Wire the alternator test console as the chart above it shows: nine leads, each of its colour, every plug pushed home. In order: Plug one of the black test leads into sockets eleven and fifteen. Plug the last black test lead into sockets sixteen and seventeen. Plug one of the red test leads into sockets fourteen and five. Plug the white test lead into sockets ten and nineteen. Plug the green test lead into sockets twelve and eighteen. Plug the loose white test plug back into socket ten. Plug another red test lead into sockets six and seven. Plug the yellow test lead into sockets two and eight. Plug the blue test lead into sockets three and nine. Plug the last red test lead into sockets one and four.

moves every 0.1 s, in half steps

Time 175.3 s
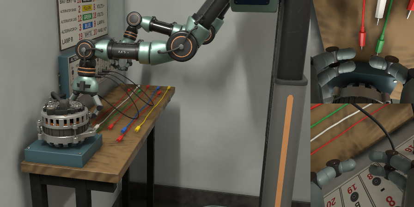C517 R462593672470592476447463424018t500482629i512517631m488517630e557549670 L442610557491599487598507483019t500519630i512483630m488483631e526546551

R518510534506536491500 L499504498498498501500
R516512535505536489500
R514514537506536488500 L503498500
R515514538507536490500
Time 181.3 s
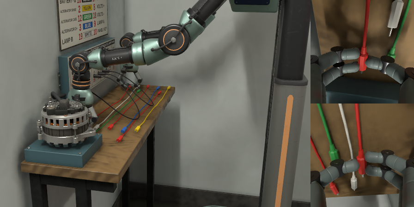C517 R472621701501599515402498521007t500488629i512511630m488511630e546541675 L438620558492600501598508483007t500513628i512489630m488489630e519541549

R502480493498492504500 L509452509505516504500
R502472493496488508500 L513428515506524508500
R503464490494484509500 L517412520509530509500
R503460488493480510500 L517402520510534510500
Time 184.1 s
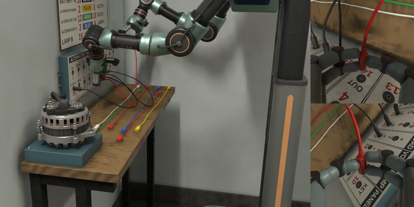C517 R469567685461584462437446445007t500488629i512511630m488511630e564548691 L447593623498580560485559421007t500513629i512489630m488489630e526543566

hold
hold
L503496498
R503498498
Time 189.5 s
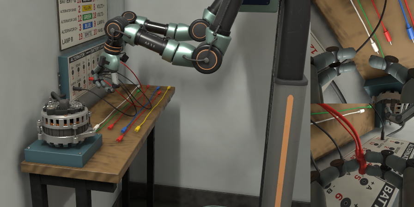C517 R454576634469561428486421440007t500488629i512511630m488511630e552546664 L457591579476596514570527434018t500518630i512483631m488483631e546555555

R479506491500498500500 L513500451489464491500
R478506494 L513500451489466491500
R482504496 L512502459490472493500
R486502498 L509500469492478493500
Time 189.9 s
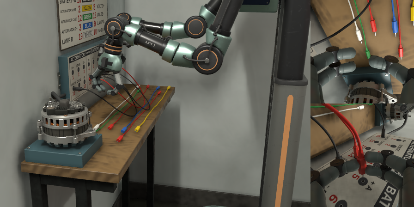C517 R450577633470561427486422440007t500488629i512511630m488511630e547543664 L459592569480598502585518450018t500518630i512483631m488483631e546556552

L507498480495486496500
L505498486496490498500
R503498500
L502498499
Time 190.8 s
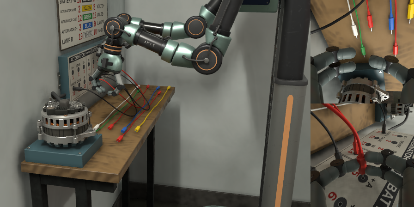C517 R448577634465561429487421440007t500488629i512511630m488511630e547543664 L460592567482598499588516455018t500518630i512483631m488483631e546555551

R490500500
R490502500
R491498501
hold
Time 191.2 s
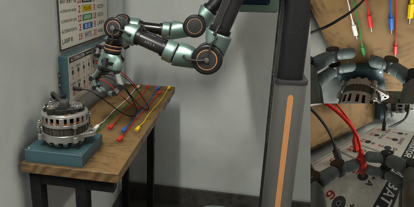C517 R446578633464560429487421440006t500488629i512511630m488511630e546542664 L460592567482598499588516455018t500518630i512483631m488483631e546555551

hold
hold
R490496503
R482496506500498500500
R476496508
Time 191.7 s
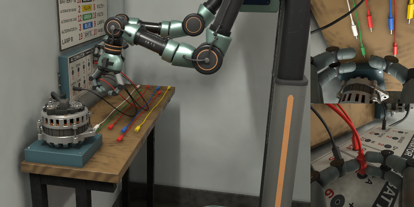C517 R445578634464560429487421440006t500488629i512511630m488511630e544540665 L460592567482598499588516455018t500518630i512483631m488483631e546555551

R476496508500500500500
R478496506
hold
R494496502
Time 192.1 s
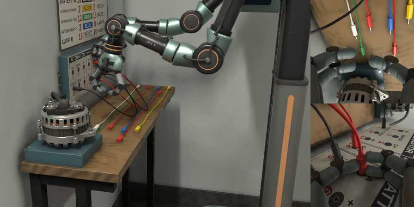C517 R443578634466560428487421440006t500488629i512511630m488511630e541538666 L461591567482598499588516455018t500518630i512483631m488483631e546555551

R501498502
R504498499
hold
R504498499
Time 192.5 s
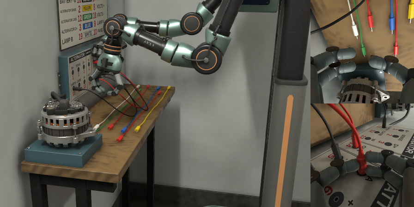C517 R443578634465560428487421440006t500488629i512511630m488511630e543540665 L460592567482598499588516455018t500518630i512483631m488483631e546555551

hold
hold
hold
hold
Rt500508495i500493496m500493496 L511502495500496500500
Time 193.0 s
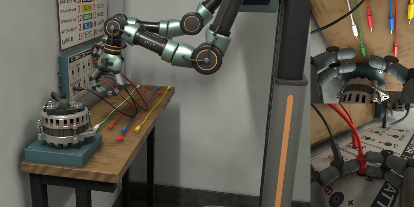C517 R443578634465560428487421440007t500488629i512511630m488511630e543540665 L460592567482598499588516455018t500518630i512483631m488483631e546555551

Rt500500499i500499500m500499500 L519506489499494498500
R502498499t500498500i500501500m500501500 L527510486499492498500
Rt500497500i500502500m500503500 L530512483499490498500
Rt500497500i500503500m500504500 L536516478498488497500
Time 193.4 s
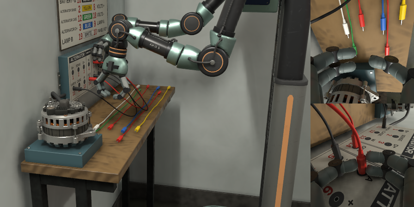C517 R443578634465560428487421440012t500485629i512514630m488513630e543539665 L466594563483599497591514461018t500518630i512483631m488483631e550557549

R503496500t500497500i500503500m500504500 L540516476496488498500
R519488506 L543518474496486498500
R539482513500502500500i500502500 L546520474499486498500
R551486519495512496500 L544518475499486498500
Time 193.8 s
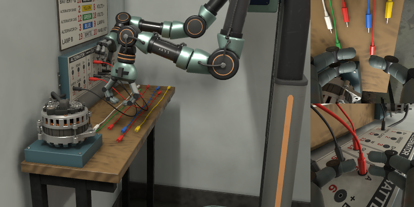C517 R448576636464560429486421440017t500482629i512516631m488516630e547543665 L474599558485599494595512470018t500518630i512483631m488483631e558558545

R547492520490520493500t500500501 L541516478498488497500
R536502523485528489500 L536516478496488498500
R519506523483532487500 L531514482496490498500
R514508522482532486500 L527512486499492498500
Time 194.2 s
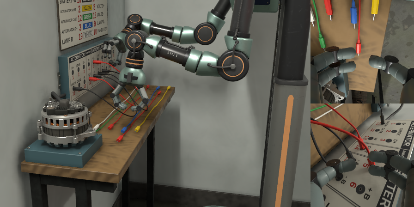C517 R454576640454556431468417453017t500482630i512517631m488516630e558550666 L481602554488599490597510477018t500518630i512483631m488483631e564559542

R514506522483532487500 L522508486499492498500
R516506523483534487500 L517506490
R516506523483534487500 L512504493499496498500
R516506523482534486500 L508502497
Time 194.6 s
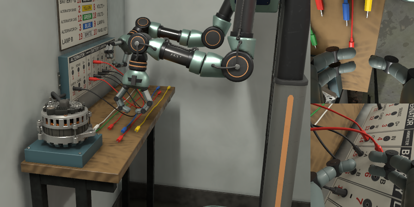C517 R457578645444553437451417474017t500482630i512517631m488516630e566554666 L484604552489599489598509481018t500518630i512483631m488483631e567559539

R514506522483532487500
R514506522483532487500
R515506521483534487500
R515506521482534486500
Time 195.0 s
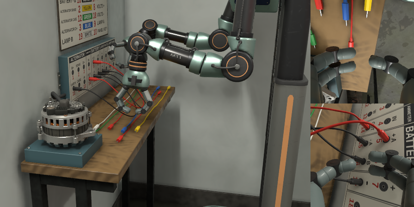C517 R459579650434552445439421498017t500482630i512517631m488516630e574556666 L484604552489599489598509481018t500518630i512483631m488483631e567559539

R515506521483534487500
R514506522485534486500
R515506521483534487500
R514506519483534487500
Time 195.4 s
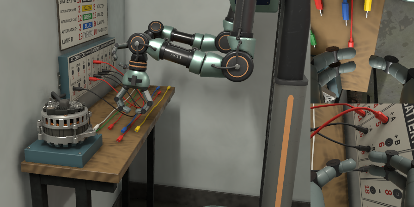C517 R462581655427553456434428522017t500482630i512517631m488516630e581558664 L484604552489599489598509481018t500518630i512483631m488483631e567559539

R514506519483534487500
R514504522482534486500
R514506522482532486500
R514506522485532486500
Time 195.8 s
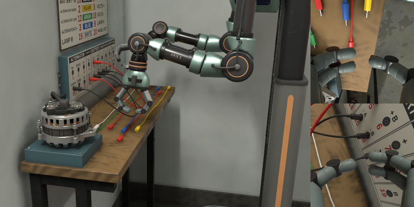C517 R464583660424556467436440547017t500482630i512517631m488516630e585559662 L484604552489599489598509481018t500518630i512483631m488483631e567559539

R515506521485534486500
R513504521483534487500
R513506521482534486500
R513506521482534486500
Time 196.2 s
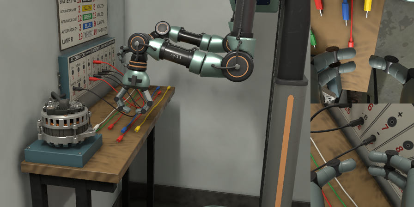C517 R466584665423560479444453568017t500482630i512517631m488516630e588559660 L484604552489599489598509481018t500518630i512483631m488483631e567559539

R514504522485534486500
R514506522485534486500
R514506522482534486500
R513506521482534486500
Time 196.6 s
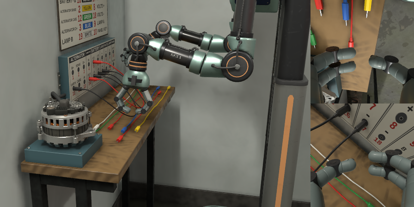C517 R469586670426566490459467585017t500482630i512517631m488516630e589559658 L484604552489599489598509481018t500518630i512483631m488483631e567559539

R513504521485534486500
R513504521485534486500
R514504522483534487500
R512504523483534487500
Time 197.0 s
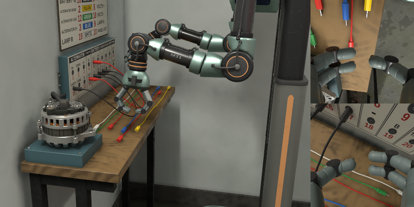C517 R471587674431573499479481596017t500482630i512517631m488516630e588559657 L484604552489599489598509481018t500518630i512483631m488483631e567559539

R512504523484534485500
R512506523484534485500
R512506523482534486500
R512506523483532487500
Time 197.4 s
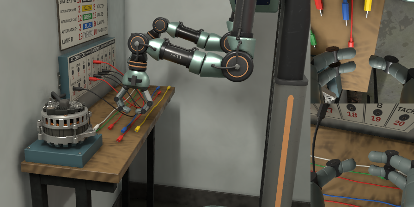C517 R474589679440580505502495600017t500482630i512517631m488516630e585559658 L484604552489599489598509481018t500518630i512483631m488483631e567559539

R511504522485534486500
R514506522484534485500
R513504521482534486500
R511504522483532487500
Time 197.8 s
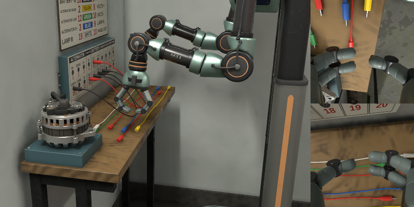C517 R476590683449586509523504597017t500482630i512517631m488516630e581558661 L484604552489599489598509481018t500518630i512483631m488483631e567559539

R511504522486530488500
R509502516490522490500
R507502510492516493500
R505500506495510496500
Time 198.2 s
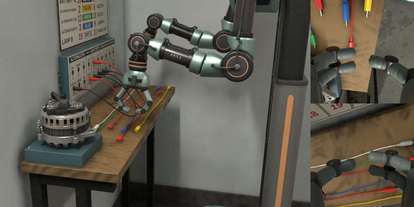C517 R477592687457590510541510591017t500482630i512517631m488516630e578558665 L484604552489599489598509481018t500518630i512483631m488483631e567559539

R505500506495508496500
R504500505496506498500
R504500505498506497500
hold
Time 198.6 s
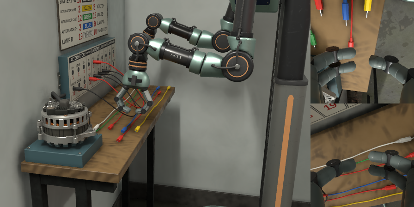C517 R478592688460591509545511588017t500482630i512517631m488516630e577557666 L484604552489599489598509481018t500518630i512483631m488483631e567559539

hold
hold
B503502495
B512507481
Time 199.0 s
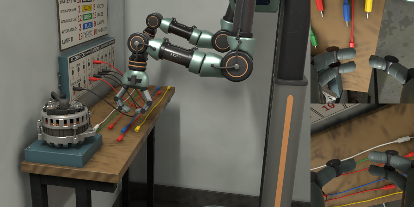C517 R478592689460591510546511588017t500482630i512517631m488516630e577557666 L483603553489599489598509480018t500518630i512483631m488483631e567559539

B523512463
B529515452
B528514455
L497500500500500500500 B519510469
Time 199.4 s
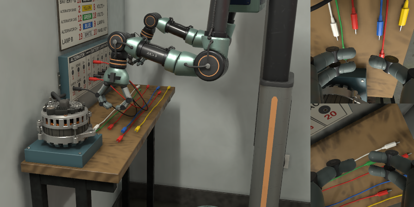C517 R476593701462591515557511582017t500482630i512517631m488516630e573557666 L464604564488599491594508468018t500518630i512483631m488483631e548559541

hold
hold
hold
hold
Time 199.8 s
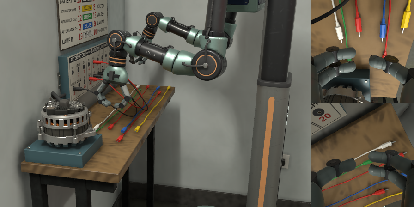C517 R479591702461591515558511581017t500482630i512517631m488516630e573557665 L466603566487599491594510467018t500518630i512483631m488483631e545559541

hold
hold
hold
hold
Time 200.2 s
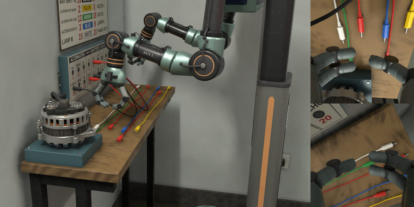C517 R477592702462591515558511581017t500482630i512517631m488516630e573557666 L464604566487599491594509467018t500518630i512483631m488483631e545559542

hold
hold
R501502504498508497500 L494502502499498498500
R499508508492516493500 L485508506498496497500
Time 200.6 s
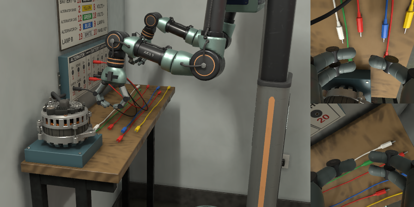C517 R478592702463591515559511580017t500482630i512517631m488516630e572557666 L464604566488599491594509468018t500518630i512483631m488483631e544559542

R498512511490524490500 L479510508498494494500
R502516513489530488500 L477512509498494494500
R503516515486534488500 L476512508498492494500
R503516515486534488500 L476512508495492494500
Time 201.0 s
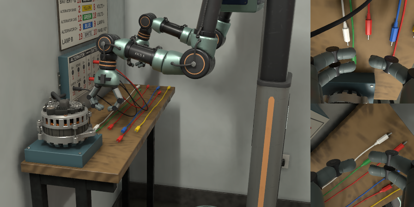C517 R478596705475596514577512562017t500482630i512517631m488516630e567555669 L458607568493599488596503473018t500518630i512483631m488483631e537558546

R502516516486534488500 L474512509495492494500
R500516517486536488500 L477512509498494494500
R502516516488534487500 L480510507499494496500
R502516516488534487500 L484506505498494497500
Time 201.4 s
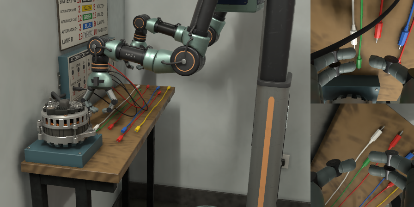C517 R478600709487599509591508540017t500482630i512517631m488516630e561552674 L454610569498599486597498477018t500518630i512483631m488483631e530557550

R503516515485534486500 L488504504498496497500
R502516516486534488500 L492504503499498498500
R503516518486534488500 L497502502499498498500
R502516516486534488500
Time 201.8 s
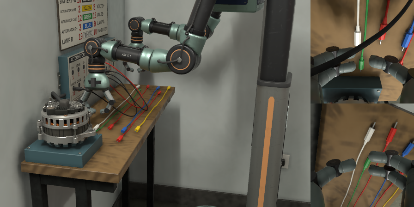C517 R479604712497600501599502516017t500482630i512517631m488516630e555548680 L452611570501599484598496479018t500518630i512483631m488483631e527556552

R502516516486536488500
R502516516488536487500
R502516516486534488500
R502516516486532488500
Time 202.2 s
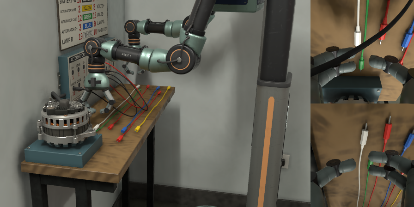C517 R479608715506599490599493490017t500482630i512517631m488516630e548542686 L452611570500599484598496479018t500518630i512483631m488483631e527556552

R502514516489530488500
R502512513490526490500
R501508509492520493500
R504504505495514496500
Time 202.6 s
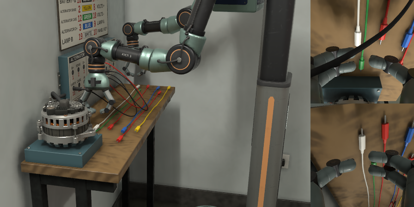C517 R479611718511598482595485474017t500482630i512517631m488516630e542535692 L452611570500599484598496479018t500518630i512483631m488483631e527556552

R503500500
hold
hold
R502498499500492500500
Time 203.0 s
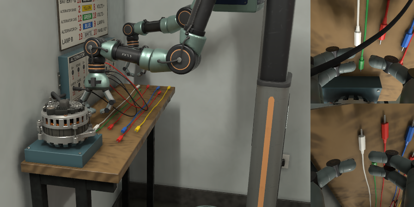C517 R479611718510598481595485473017t500482630i512517631m488516630e541534692 L452611570500599484598496479018t500518630i512483631m488483631e527556552

R502498499501484502500
R502498499500474503500
R506498498498468504500
R504496499499462506500
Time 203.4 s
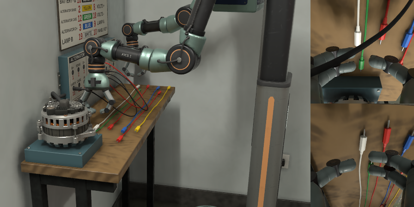C517 R479611718512598483599487492017t500482630i512517631m488516630e540533692 L452611570500599484598496479018t500518630i512483631m488483631e527556552

R504498499501462504500
R504498499501462504500
R504496499501462504500
R504496499501460504500
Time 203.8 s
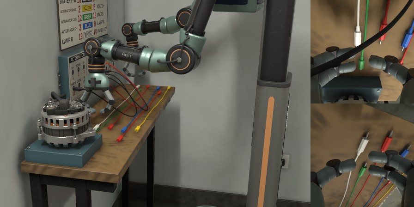C517 R479611718513598487597490520017t500482630i512517631m488516630e541535691 L452611570500599484598496479018t500518630i512483631m488483631e527556552

R502498499499460506500
R503498498499462506500
R504498499499462506500
R504498499501460504500
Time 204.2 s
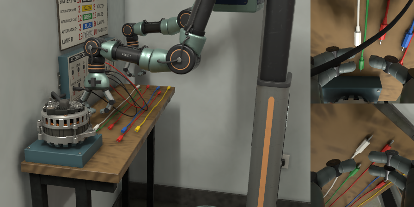C517 R480611718513599490588493547017t500482630i512517631m488516630e542536690 L452611570500599484598496479018t500518630i512483631m488483631e527556552

R502496499501460504500
R503498498499462506500
R504498499499462506500
R506498501501462504500
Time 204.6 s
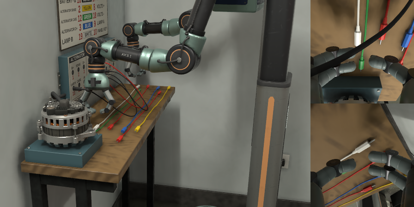C517 R480611718512599493574496567017t500482630i512517631m488516630e544538689 L452611570500599484598496479018t500518630i512483631m488483631e527556552

R503496500501460504500
R504498499501460504500
R503498498500462503500
R503498498500462503500
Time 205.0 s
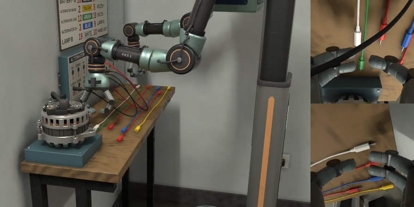C517 R480611718511599496549498587017t500482630i512517631m488516630e546540687 L452611570500599484598496479018t500518630i512483631m488483631e527556552

R503496500500462503500
R506498501500462503500
R504498499500460503500
R503498500501462502500
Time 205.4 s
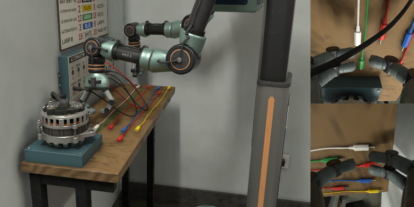C517 R481611719509600499522499597017t500482630i512517631m488516630e547541686 L452611570500599484598496479018t500518630i512483631m488483631e527556552

R502498499500460500500
R502498499500460500500
R504496499500462500500
R504496499503462500500
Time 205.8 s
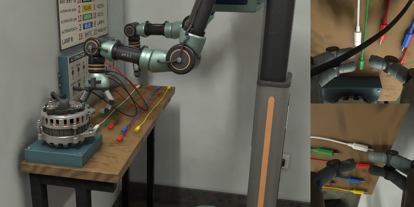C517 R481611719509600502494499600017t500482630i512517631m488516630e548542685 L452611570500599484598496479018t500518630i512483631m488483631e527556552

R504498499502460499500
R503498498502460499500
R502498499502460499500
R502498499502462499500
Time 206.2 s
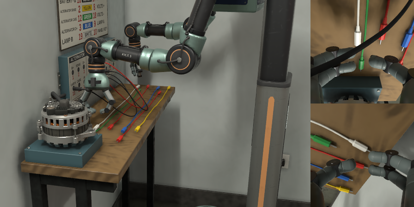C517 R481611719509599505469498595017t500482630i512517631m488516630e548543684 L452611570500599484598496479018t500518630i512483631m488483631e527556552

R503498500502462499500
R506498501502462499500
R504498499502462499500
R504498499500460497500
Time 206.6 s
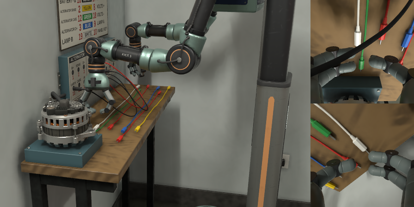C517 R481611719508599509441497581017t500482630i512517631m488516630e550544683 L452611570500599484598496479018t500518630i512483631m488483631e527556552

R503496500502460499500
R503498500502462499500
R504498499502462499500
R504498499502462499500
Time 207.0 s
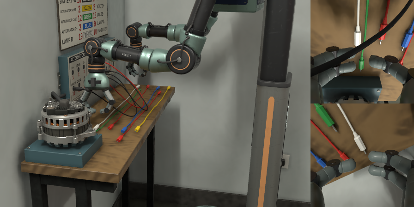C517 R482611719506599512421497561017t500482630i512517631m488516630e551546682 L452611570500599484598496479018t500518630i512483631m488483631e527556552

R504498499502460499500
R503498500500462497500
R503498500500464497500
R502498499502472499500
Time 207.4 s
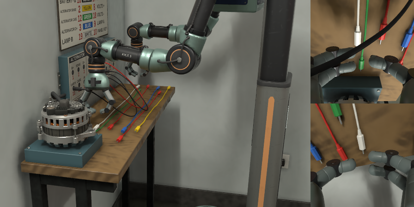C517 R482611720504599514407499537017t500482630i512517631m488516630e553547681 L452611570500599484598496479018t500518630i512483631m488483631e527556552

R503498498502480499500
R502496499500486500500
R503498500500490500500
R503498500
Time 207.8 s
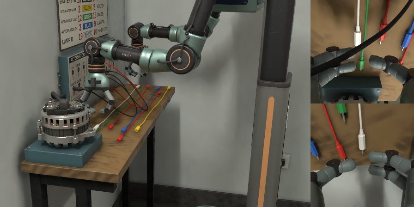C517 R482611720503599515404499528017t500482630i512517631m488516630e554548681 L452611570500599484598496479018t500518630i512483631m488483631e527556552

hold
hold
hold
R499514496 L498524504
R497530492 L494548509
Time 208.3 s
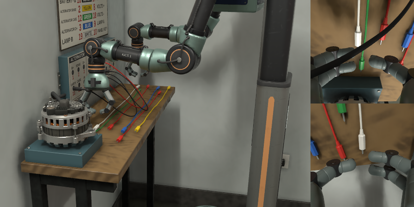C517 R482611720503599515404499528017t500482630i512517631m488516630e554547680 L452611570500599484598496479018t500518630i512483631m488483631e526556552

R497540490501502502500 L494556512
R497540492500502503500 L495548511501502502500
R500534493 L498538507
R499526496 L500530503
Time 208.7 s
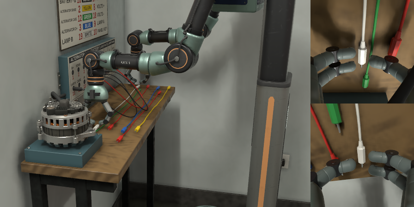C517 R481620718502599514404498529017t500482630i512517631m488516630e552547680 L450623572500599485598496479018t500518630i512483631m488483631e525555555

R502520496 L500516500
R502516499 L499504498
R502516499 L499500498
R500514500 L500504500
